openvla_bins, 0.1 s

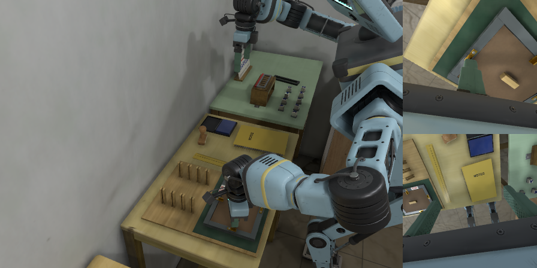R 147 -261 1180, 0 80 59, 37 -55 75, 110. L 99 263 972, 0 80 60, -6 -59 80, 0. Base. Camera 1588, 0 -80 -59

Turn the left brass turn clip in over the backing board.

128 128 128 128 128 128 255 131 132 123 128 128 128 0 128 128 128
